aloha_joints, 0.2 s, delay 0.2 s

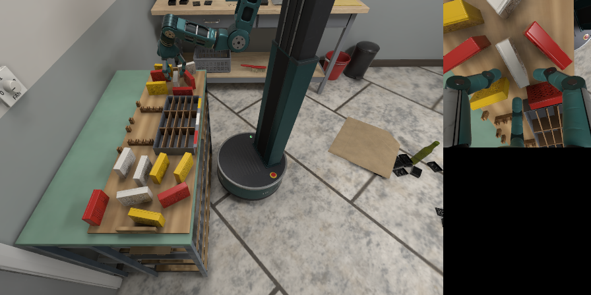R joints 16 8 101 -30 -82 -132, 433 -158 952, 0 0 -100, -39 92 0, 59, tips 0 -38 152, 33 19 152, -33 19 152. Torso joints 832. Base. Camera 495 778 1505, -19 -59 -78, -95 32 -1
[0.277, 0.132, 1.763, -0.532, -1.435, -2.297, 0.40, 0.000, -0.038, 0.152, 0.033, 0.019, 0.152, -0.033, 0.019, 0.152, 0.832, 0.000, 0.000, 0.000]

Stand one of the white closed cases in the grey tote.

[0.326, 0.152, 1.710, -0.556, -1.426, -2.246, 0.40, 0.000, -0.038, 0.152, 0.034, 0.020, 0.152, -0.033, 0.019, 0.153, 0.832, 0.000, 0.000, 0.000]
